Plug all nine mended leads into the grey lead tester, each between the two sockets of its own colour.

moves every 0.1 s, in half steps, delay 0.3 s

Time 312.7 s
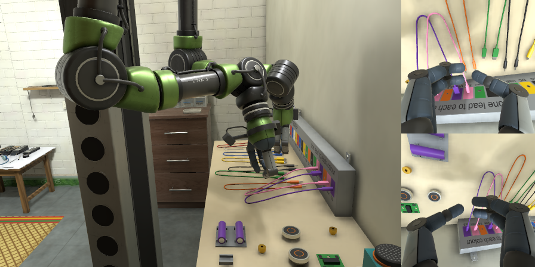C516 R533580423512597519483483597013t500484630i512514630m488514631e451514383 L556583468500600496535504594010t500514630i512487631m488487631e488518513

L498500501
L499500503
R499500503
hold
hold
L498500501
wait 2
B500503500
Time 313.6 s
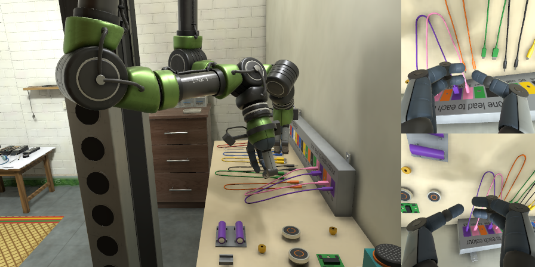C516 R533580423512597519483483597013t500484630i512514630m488514631e451514383 L556583468500600496535504594010t500514630i512487631m488487631e488517513

B499510500
B498521500
L499500507 B498533500
B497544500
B496552500
B495557500
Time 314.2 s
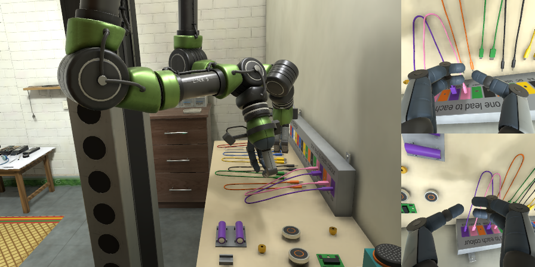C516 R533580426512597520483482597013t500484630i512514630m488514631e451514387 L557583471500600497535503594010t500514630i512487631m488487631e488517517

B496561499
B496563499
R498500496 B495562500
B495559500
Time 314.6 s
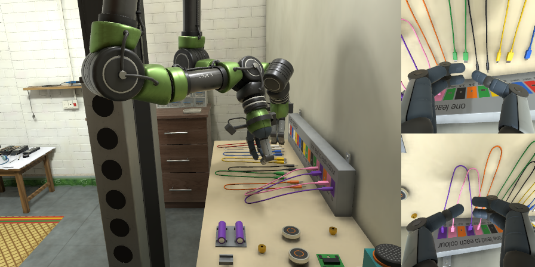C516 R536580448512597519483483597013t500484630i512514630m488514631e454515408 L559583494500600496535504594010t500514630i512487631m488487631e491517538

B496555500
B497549500
B497540500
B498530500
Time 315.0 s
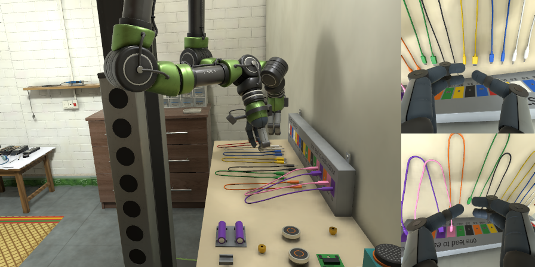C516 R540580474512597519483483597013t500484630i512514630m488514631e457514435 L563583520500600496535504594010t500514630i512487631m488487631e494517564

B498519500
hold
hold
hold
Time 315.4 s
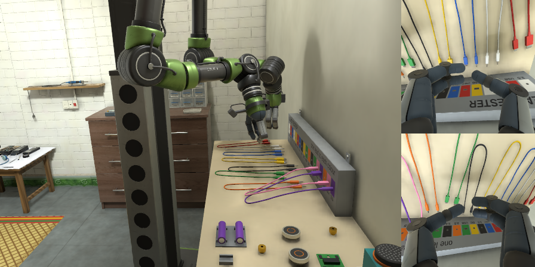C516 R543580494512597519483483597013t500484630i512514630m488514631e460514454 L566583540500600495535504594010t500514630i512487631m488487631e497517584

hold
hold
hold
hold
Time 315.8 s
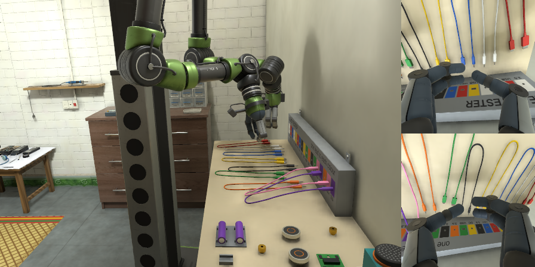C516 R542580493512597519483483597013t500484630i512514630m488514631e460514454 L565583539500600496535504594010t500514630i512487631m488487631e497518584

hold
hold
hold
L502508495500496500500
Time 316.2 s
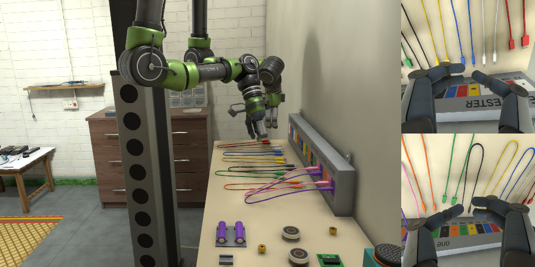C516 R542580494512597519483483597013t500484630i512514630m488514631e460514454 L566583540500600496535504594010t500514630i512487631m488487631e497517584

L504518491502492499500
L511534483502486499500
L515546476504482498500
L516550471504478500500
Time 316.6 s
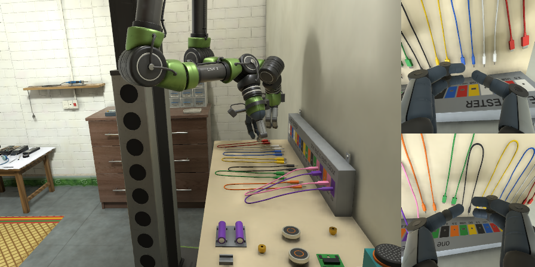C516 R542580494512597519483483597013t500484630i512514630m488514631e460514454 L566584539500600496535504594010t500514630i512487631m488487631e497518584

L515548472506476499500
L510538477504478500500
L507526483504480500500
L503516489
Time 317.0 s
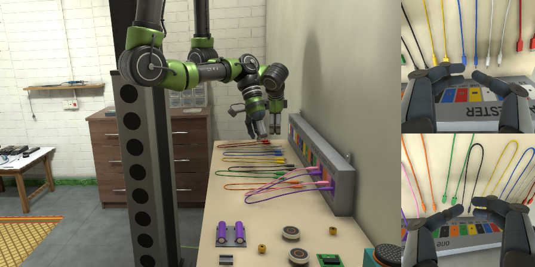C516 R542580494512597519483483597013t500484630i512514630m488514631e460514454 L568590536500600498526502596010t500514630i512487631m488487631e502518580

hold
hold
hold
L498500501
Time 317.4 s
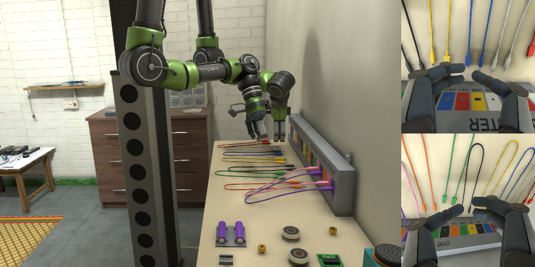C516 R542580494512597519483483597013t500484630i512514630m488514631e460514454 L569595533500600500516500599010t500514630i512487631m488487631e507518575

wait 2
L495508503
L492518502
L490530503
L489540501
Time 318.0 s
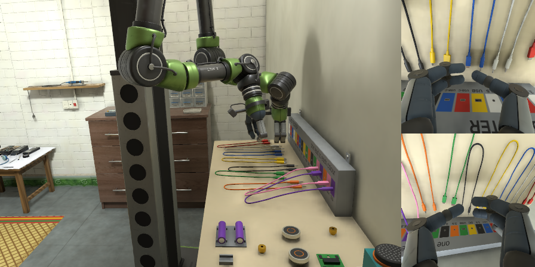C516 R542580494512597519483483597013t500484630i512514630m488514631e460514454 L570596533500600501515499599010t500514630i512487631m488487631e508518574

L492548502500498500500
L492552502
L494548501
L496542500
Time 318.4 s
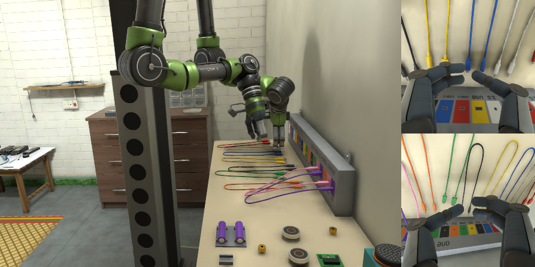C516 R542580494512597519483483597013t500484630i512514630m488514631e460514454 L568600533500600501515499599010t500514630i512487631m488487631e508518574

L498534501
L498526501
hold
hold
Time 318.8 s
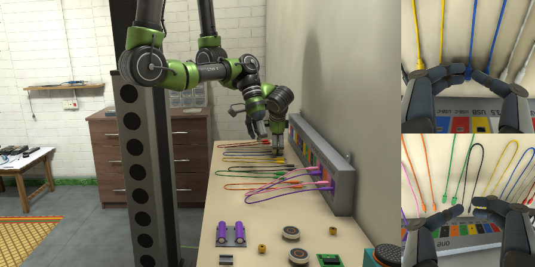C516 R542580494512597519483483597013t500484630i512514630m488514631e460514454 L568608533500600501514499599010t500514630i512487631m488487631e509518572

hold
hold
Lt500501501i500504500
Li500505500
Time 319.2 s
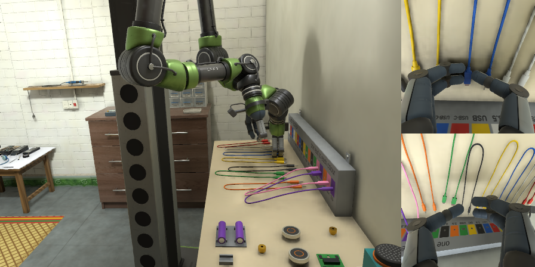C516 R542580494512597519483483597013t500484630i512514630m488514631e460514454 L568610533500600501514499599010t500514629i512487631m488487631e510518571

Li500505500
Li500505500
Li500505500
Lt500496498i500503498m500504498
Lt500487493i500509494m500511495
Lt500480485i500515489m500517490
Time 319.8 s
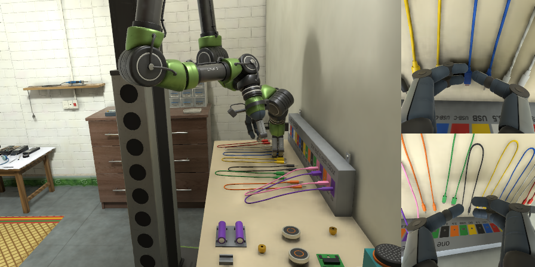C516 R542580494512597519483483597013t500484630i512514630m488514631e460514454 L568610533500600501514499599008t500514628i512492631m488487631e510518571

Lt500480484i500516488m500517489
Lt500481485i500516489
Lt500484490i500516489m500517490
hold
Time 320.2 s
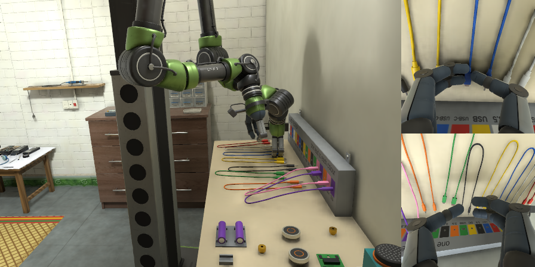C516 R542580494512597519483483597013t500484630i512514630m488514631e460514454 L568610533500600501514499599002t500510625i512493630m488489630e510518571

Lt500484489m500518489
L498500501
L498494501
L498486501
L498480501
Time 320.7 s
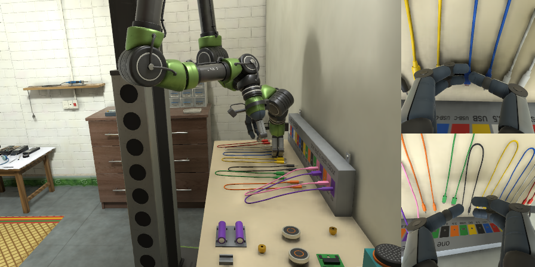C516 R542580494512597519483483597013t500484630i512514630m488514631e460514454 L568610533500600501514499599002t500510624i512493630m488488630e510518571

L498470501
L498466501
L498468501
L500476500
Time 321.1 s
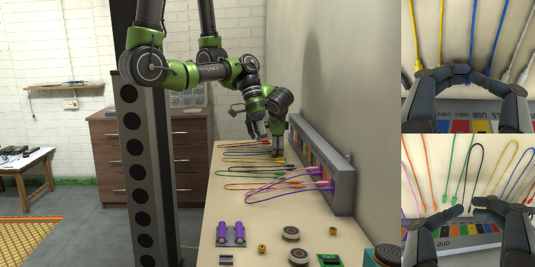C516 R542580494512597519483483597013t500484630i512514630m488514631e460514454 L568608533500600501514499599002t500510625i512493630m488489630e510518572

L500486500
hold
hold
hold
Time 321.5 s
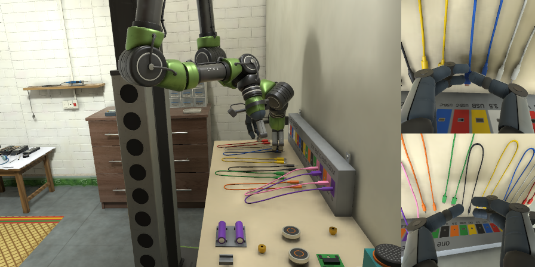C516 R542580494512597519483483597013t500484630i512514630m488514631e460514454 L568604533500600501514499599002t500510625i512493630m488489630e508518573

R504500503t500496500i500504500m500504500 L494492506497500499500
R509500504501502502500 L489484513493500499500
R520500508504506503500 L483472523488498499500
R531502511505508504500 L477460533483496498500
R548504518506512506500 L470442545476494497500
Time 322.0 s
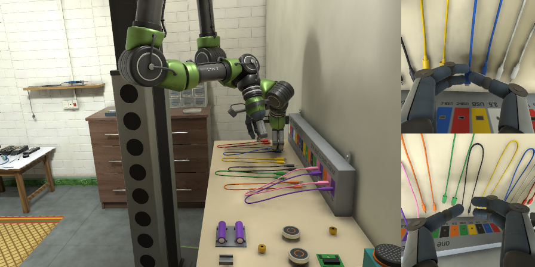C516 R543580494512597519483483597014t500484630i512515630m488515631e460514455 L568603533500600500514499599002t500510625i512493630m488489630e508518573

R562508528506516508500 L461426559470490495500
R581516550504524512500 L452418575469486492500
R592524571498528513500 L443420584470482491500
R591534587490532515500 L441438585479476491500
